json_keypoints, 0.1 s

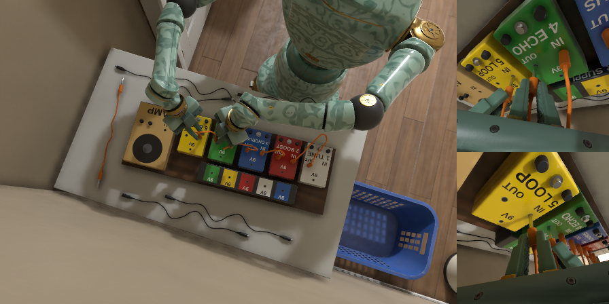R 667 -154 912, 11 57 -82, -99 17 -2, 12. L 642 -91 914, 40 -24 -89, 49 87 -2, 13. Base. Camera 810 63 1944, -14 -10 -98, -57 82 0
{"right": {"points": [653.9, -221.6, 1010.4, 682.9, -156.4, 912.6, 651.2, -151.0, 912.1]}, "left": {"points": [594.9, -62.2, 1020.2, 650.3, -76.7, 913.5, 634.5, -105.1, 914.1]}, "base": [0.0, 0.0, 0.000]}

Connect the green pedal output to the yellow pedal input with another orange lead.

{"right": {"points": [653.6, -222.3, 1004.7, 676.8, -156.1, 906.8, 657.0, -152.7, 906.4]}, "left": {"points": [594.2, -62.0, 1014.5, 646.5, -82.0, 907.9, 636.8, -99.5, 908.3]}}
